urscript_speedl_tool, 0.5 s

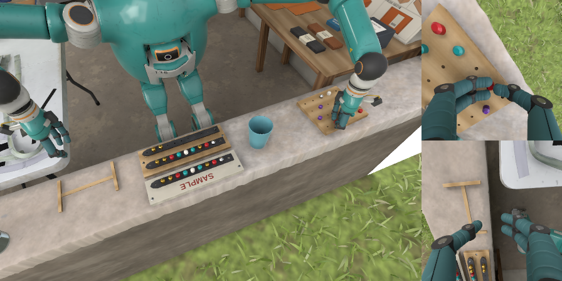R -462 557 380, 1 100 1, -35 -1 94, 33, tips 0 -25 145, 12 24 146, -12 24 147. L 399 657 518, 0 100 1, -29 1 -96, 2, tips 0 11 129, 12 -7 131, -12 -9 130. Base. Camera 679, -4 82 57, 100 5 0

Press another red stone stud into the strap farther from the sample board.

speedl(in_tool([0.000, 0.000, 0.000, 0.00, 0.00, 0.00]), a=5) # right
rq_move(189) # right
set_thumb([0.000, 0.000, 0.000]) # right
set_index([0.000, 0.000, 0.000]) # right
set_middle([0.000, 0.000, 0.000]) # right
speedl(in_tool([-0.067, 0.025, -0.095, 0.00, 0.00, 0.00]), a=5) # left
rq_move(255) # left
set_thumb([0.000, 0.000, 0.000]) # left
set_index([0.000, -0.002, -0.001]) # left
set_middle([0.000, 0.000, 0.000]) # left
set_base([0.000, 0.000, 0.000])
